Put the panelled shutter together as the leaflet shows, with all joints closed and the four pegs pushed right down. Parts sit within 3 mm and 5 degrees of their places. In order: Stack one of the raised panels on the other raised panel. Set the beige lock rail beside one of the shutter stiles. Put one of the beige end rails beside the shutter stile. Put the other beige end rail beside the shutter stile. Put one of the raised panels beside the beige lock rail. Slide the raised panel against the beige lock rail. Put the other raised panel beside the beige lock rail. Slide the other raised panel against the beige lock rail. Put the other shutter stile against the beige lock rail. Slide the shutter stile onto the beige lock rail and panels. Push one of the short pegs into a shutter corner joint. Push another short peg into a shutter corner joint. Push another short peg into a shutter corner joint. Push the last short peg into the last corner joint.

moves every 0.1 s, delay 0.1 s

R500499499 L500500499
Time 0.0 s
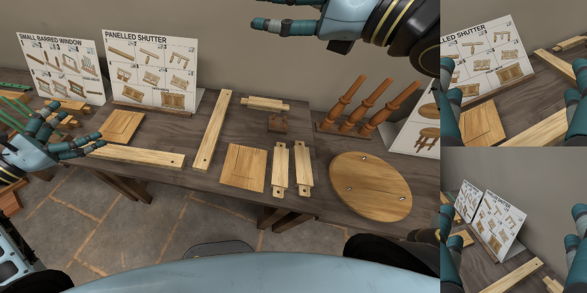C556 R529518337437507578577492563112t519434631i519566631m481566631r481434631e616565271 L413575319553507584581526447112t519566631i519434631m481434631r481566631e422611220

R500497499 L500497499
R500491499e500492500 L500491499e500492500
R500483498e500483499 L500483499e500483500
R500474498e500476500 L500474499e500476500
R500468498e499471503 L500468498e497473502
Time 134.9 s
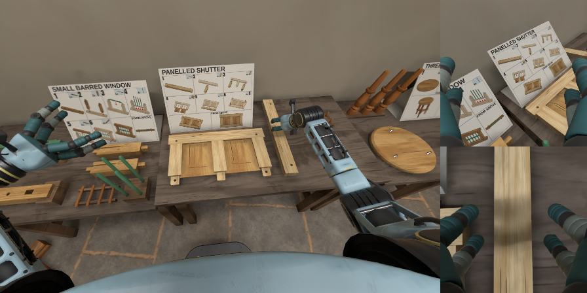C556 R574644378497583556600500505068t519458631i519542631m481542631r481458632e588599271 L413575319553507584581526447112t519566631i519434631m481434631r481566631e422611220

hold
R499499499
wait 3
R500500499
R500503500499500500500
R500508501497500500500
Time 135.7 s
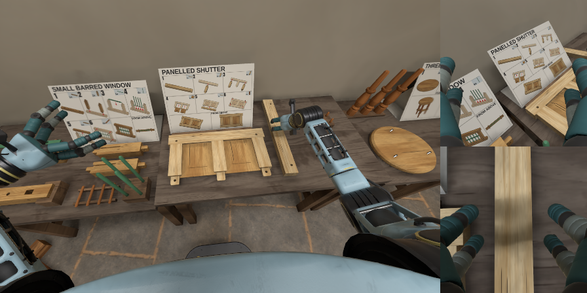C556 R574644378497583556600500505068t519458631i519542631m481542631r481458632e588599271 L413575319553507584581526447112t519566631i519434631m481434631r481566631e422611220

R500516503494500500500
R499523504492500500500
R499527503493500500500
R499526501495500500500
R500522500
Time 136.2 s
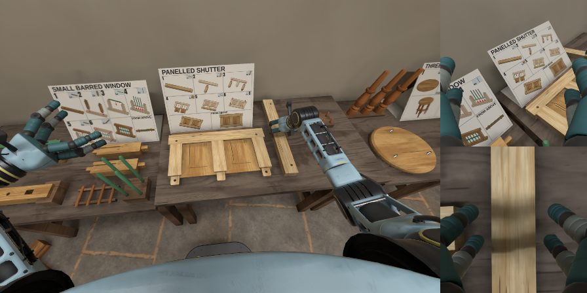C556 R574652379497587549600500505068t519458631i519542631m481542631r481458632e584598276 L413575319553507584581526447112t519566631i519434631m481434631r481566631e422611220

R500517499
R500511499
hold
hold
Rt500506500i500495500m500494500r500505500
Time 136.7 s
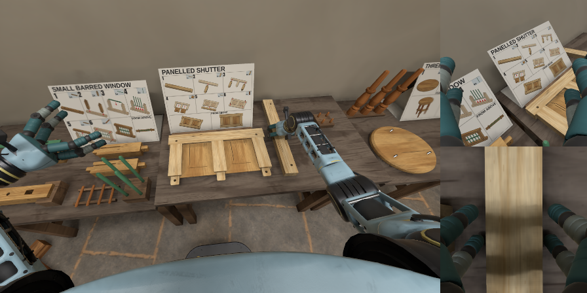C556 R573659379497588547600501505068t519458631i519542631m481542631r481458632e581598278 L413575319553507584581526447112t519566631i519434631m481434631r481566631e422611220

Rt500512500i500489500m500488500r500511500
Rt500512500i500488500m500488500
Rt500505500i500490500m500490500r500511500
Rt500499500i500500499m500501500r500505500
Rt500502499i500498499m500498499r500502499
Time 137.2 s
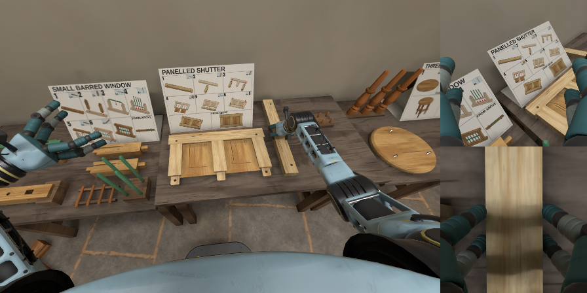C556 R574659379497588547600500505051t519467631i519534632m481535631r481466632e581598278 L413575319553507584581526447112t519566631i519434631m481434631r481566631e422611220

Rt500512497i500483496m500483496r500517496
Rt500523494i500467490m500467490r500532490
Rt500528491i500457483m500458484r500541483
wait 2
R501492499r500539484
R501482498
R501463499
R500449495e517495496
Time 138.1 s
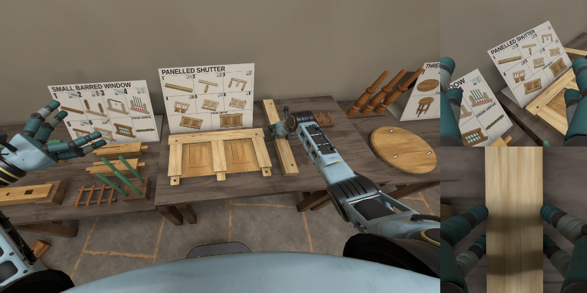C556 R574657379497588547600500505048t519469630i519533631m481533631r481469631e582598277 L413575319553507584581525447112t519566631i519434631m481434631r481566631e422611219

R499445480e523498486
R498452463e528502473
R498469447e529506460
R497484437e528507451
R495495432500498500500e527505446
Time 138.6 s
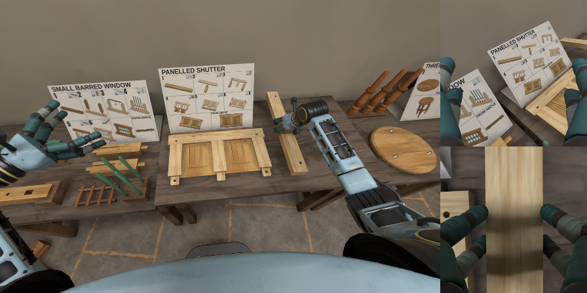C556 R573639369497588547600500505048t519469630i519533631m481533631r481469631e592598268 L413574318553507584581526447112t519566631i519434631m481434631r481566631e422611219

R492498431500495500500e525500445
R486500433500489500500e524495448
R479500438500484501500e522491453
R474500446500480501500e519488463
R472500455500477501500
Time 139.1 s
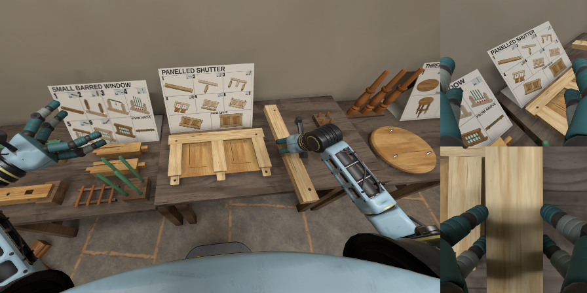C556 R569638342493588548599500515048t519469630i519533631m481533631r481469631e602598245 L413574319553507584581526447112t519566631i519434631m481434631r481566631e422611220

R472500463500476501500
R472500470500476501500
R472500474500476501500
R472500477500476501500
R472500479501475501500
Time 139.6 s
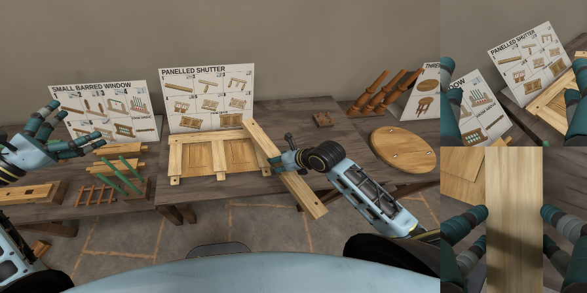C556 R556639326477587543588501547048t519469630i519533631m481533631r481469631e608593237 L413574319553507584581526447112t519566631i519434631m481434631r481566631e422611220

R472500481501475502500
R472499483501476502500
R472499485501476502500
R472499486501476501500
R472499486501475501500
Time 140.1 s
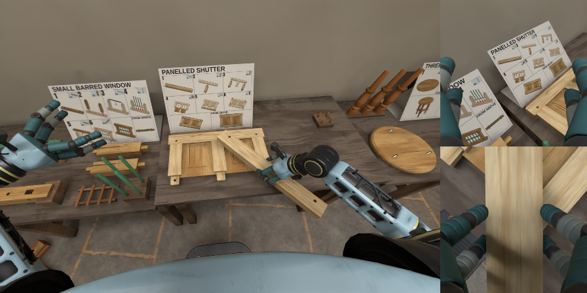C556 R544640319462587533567501574048t519469630i519533631m481533631r481469631e610591239 L413574319553507584581526447112t519566631i519434631m481434631r481566631e422611220

R472499486501476501500
R472499485501476502500
R472499485501476502500
R472499486501476502500
R472499486501476501500
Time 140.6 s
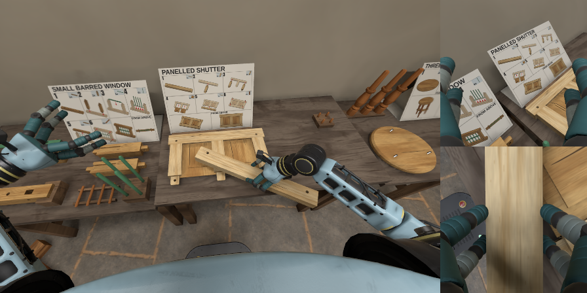C556 R532640313452586518537501593048t519469630i519533631m481533631r481469631e608592245 L413574319553507584581526447112t519566631i519434631m481434631r481566631e422611220

R472499486501476501500
R473499486500476501500
R475499487500478501500
R479499490500482501500
R485499493501487501500
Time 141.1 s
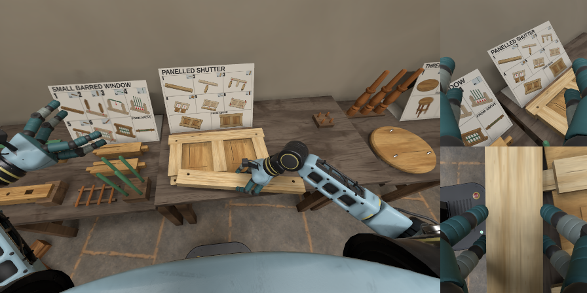C556 R520641307448585501503501600048t519469630i519533631m481533631r481469631e603596252 L413575319553507584581526447112t519566631i519434631m481434631r481566631e422611220

R492498495
R497498497
hold
hold
R494503499500500499500
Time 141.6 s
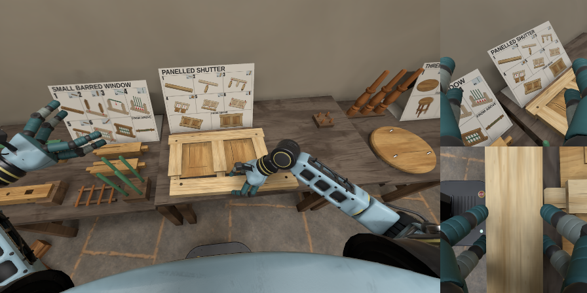C556 R516641305447585496491500600048t519469630i519533631m481533631r481469631e601598255 L413575319553507584581526447112t519566631i519434631m481434631r481566631e422611220

R487510498500500498500
R476521496500500496500
R469529495501500495500
R473533495501500495500
R483532496
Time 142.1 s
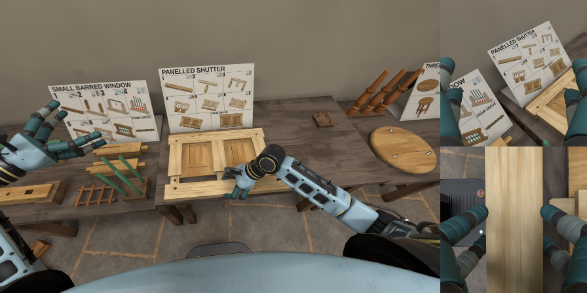C556 R508649305451587496491500600048t519469630i519533631m481533631r481469631e595602257 L413575319553507584581526447112t519566631i519434631m481434631r481566631e422611220

R493527497
R499521498
R501512498500500500500
hold
hold
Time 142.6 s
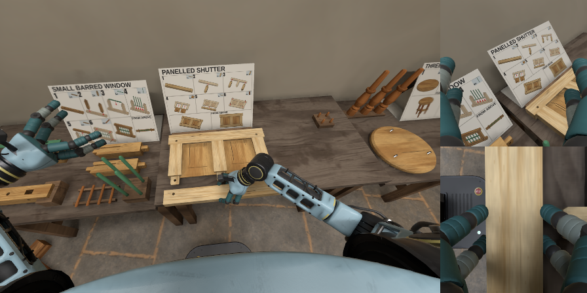C556 R505659304453588496491500600048t519469630i519533631m481533631r481469631e589605257 L413575319553507584581526447112t519566631i519434631m481434631r481566631e422611220

R501499499
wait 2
R500500499t500514497i500478495m500478495r500521495
Rt500501500i500501500m500501500r500499500
Rt500498500i500502500m500502500r500498500
Rt500496500i500504500m500504500r500496500
R500500500t500493500i500506500m500506500r500493500
Rt500493500i500506500m500506500r500493500
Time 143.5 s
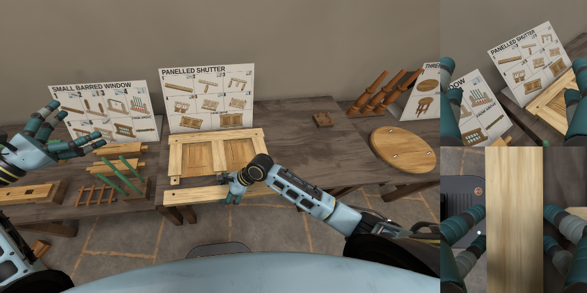C556 R505659304453588496491500600055t519465630i519536631m481536631r481465631e589605257 L413575319553507584581526447112t519566631i519434631m481434631r481566631e422611220

Rt500496500i500503500m500506500r500495500
Rm500505500r500498500
R501498499
R501493499t500500501
R501487498502500499500m500498500
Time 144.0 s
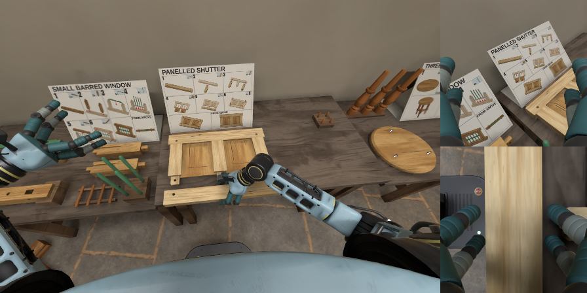C556 R505659304453588496491500600064t519460630i519540631m481543631r481460631e589605257 L413575319553507584581526447112t519566631i519434631m481434631r481566631e422611220

R500481497504501497500m500497500
R500481496508502494500
R499486496512503492500
R499492495515503490500
R498495496517504489500
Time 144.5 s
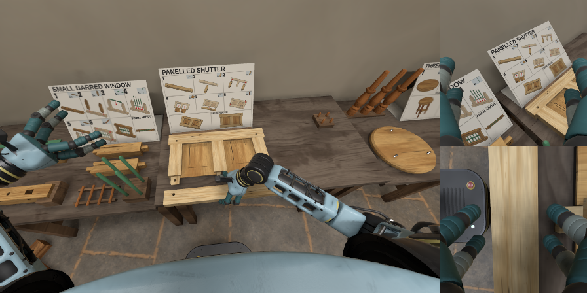C556 R505653303460591506493491599064t519460631i519540631m481541631r481460631e590604256 L413575319553507584581526447112t519566631i519434631m481434631r481566631e422611220

R498497496517504489500
R498498496517504489500
R498499496517504488500
R499499496518504488500
R499500496518504488500
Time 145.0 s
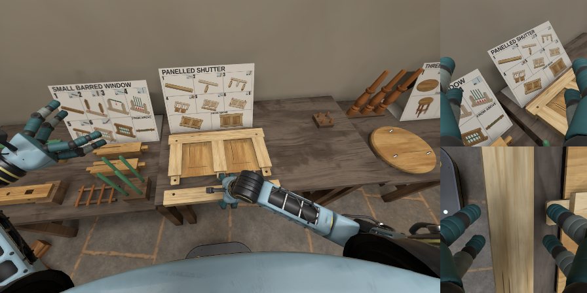C556 R505652303477592530495468595064t519460631i519540631m481541631r481460631e587606254 L413575319553507584581525447112t519566631i519434631m481434631r481566631e422611220

R498501496518504489500
R498503497516504490500
R499507498513503491500
R499508498510502493500
hold
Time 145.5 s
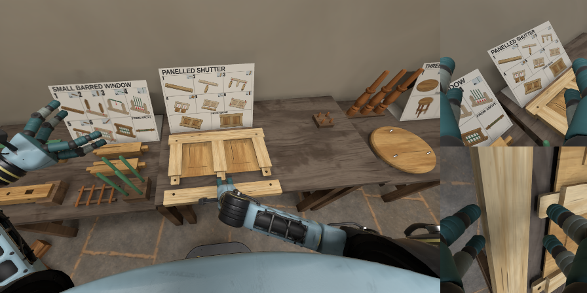C556 R505653303493586551493448585064t519460631i519540631m481541631r481460631e582609251 L413575319553507584581525447112t519566631i519434631m481434631r481566631e422611220

hold
hold
hold
R501500505
R500500510
R500500514
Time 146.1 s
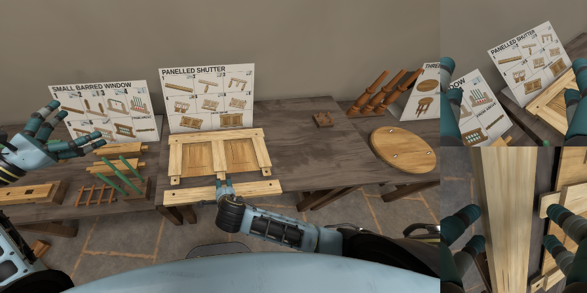C556 R505654303495584554492446583064t519460631i519540631m481541631r481460631e580610251 L413575319553507584581525447112t519566631i519434631m481434631r481566631e422611220

R499500516
R499500516
R499500515r500502500
R499500514
R500500513t500502499e498498510
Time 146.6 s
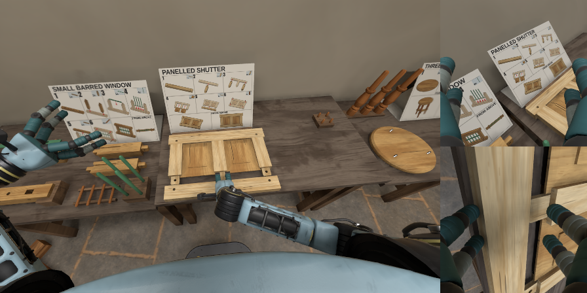C556 R504654308495584554492446584065t519459631i519541631m481541631r481459631e579610254 L413575319553507584581526447112t519566631i519434631m481434631r481566631e422611220

R499499514
R499499514r500503500
R500500513t500503500i500498500m500498500r500504500
Rt500508501i500492500m500492500r500511501
R500501509t500511501i500490500m500490500r500515501
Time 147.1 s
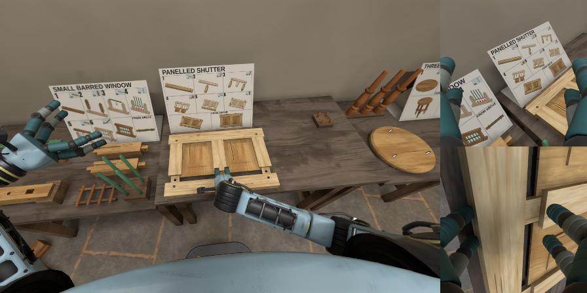C556 R503654314495585553492447584070t519454630i519540631m481540631r481453630e577610258 L413574319553507584581526447112t519566631i519434631m481434631r481566631e422611221

hold
hold
hold
R501501505
R501501501
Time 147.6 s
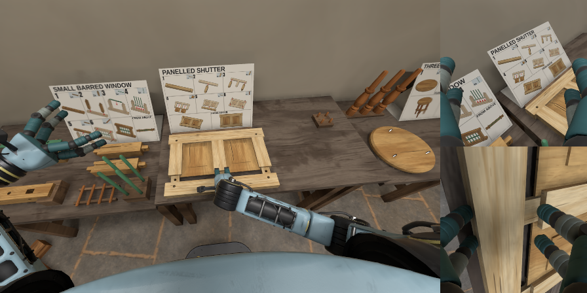C556 R503654314495585552492447585061t519453630i519531631m481531631r481453630e577610258 L413574319553507584581526447112t519566631i519434631m481434631r481566631e422611222

R500502500
R499501500t500509500i500502500m500501500r500512500
R499501501t500507500i500504500m500503500r500509500
Rt500505500i500505500m500505500r500506500
Rt500504500i500505500m500505500r500505500
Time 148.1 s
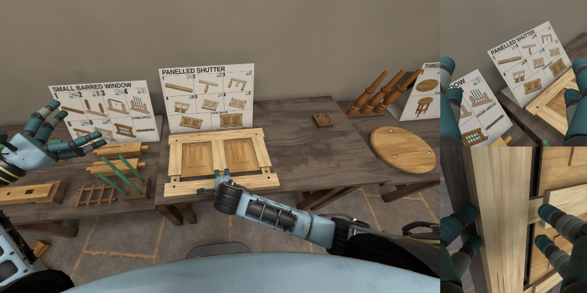C556 R503654312495585553492447584059t518457631i519533631m481532631r481457631e578610257 L413574319553507584581526447112t519566631i519434631m481434631r481566631e422611221

R501500503t500503500i500504500m500504500r500504500
R503500503i500503500m500503500
Rm500503500r500504500
Rm500501500
R500500502t500505500i500498500m500498500r500507500
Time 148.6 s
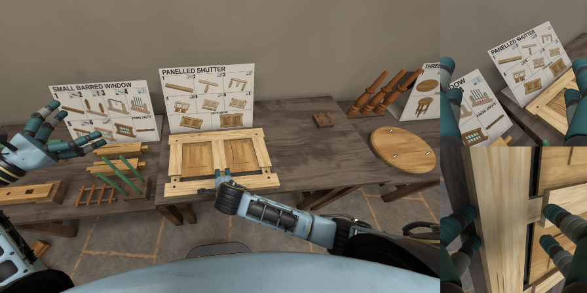C556 R504654312495584553492446584064t519457631i519537631m481537631r481456631e578610256 L413575319553507584581526447112t519566631i519434631m481434631r481566631e422611221

Rt500507500i500496500m500496500r500509500
Rm500495500r500510500
Rt500506501i500498500m500498500r500508501
Rt500504500i500501500m500501500r500506500
Ri500502500m500503500r500505500
Rt500503500i500503500m500503500r500504500
R500500503i500503500m500503500r500503500
R498500503t500503500i500503500
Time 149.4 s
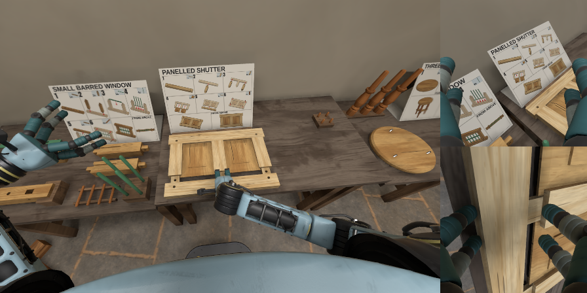C556 R504654312495584554492446584063t519457631i519536631m481536631r481456631e578610256 L413575319553507584581526447112t519566631i519434631m481434631r481566631e422611221

R497500502m500502500
R496500502t500505500i500499500m500499500r500507500
R496500502t500507501i500495500m500495500r500510501
R496500502t500508501i500493500m500494500r500512501
R496500503i500495500r500510501
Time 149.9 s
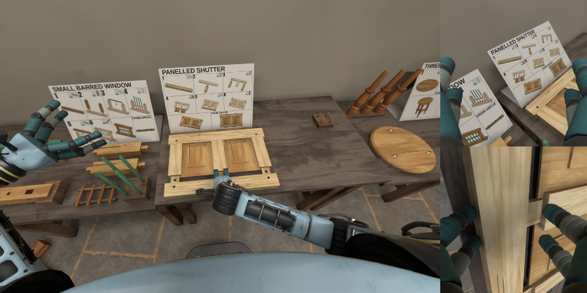C556 R502655312495584553492446584062t518457631i519536631m481535631r481456631e577610256 L413574319553507584581526447112t519566631i519434631m481434631r481566631e422611221

Rt500506500i500499500m500499500r500508500
Rt501504500i500503500m500502500r500506500
R498499504t501503500i500504500m500504500r500505500
Ri500504500m500504500r500504500
Rt500503500i500503500m500504500
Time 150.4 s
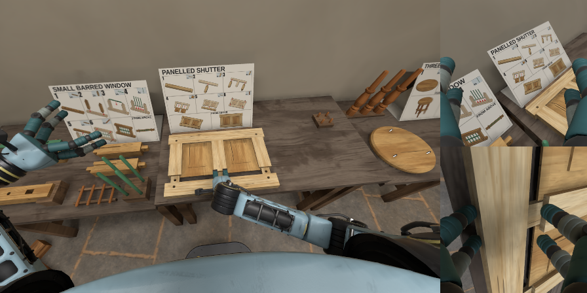C556 R502655312495584553491446584061t519457631i519534631m481534631r481456631e576610257 L413574319553507584581526447112t519566631i519434631m481434631r481566631e422611221

R499500502t500505500i500500499m500501500r500507500
R499499497t500508500i500495500m500495500r500512500
R499498492500501501500t500507500i500496500m500495500r500509500
R495497491495501500500t500501500i500499500m500499500r500502500
R492497494488500499500t500497500i500503500m500503500r500496500
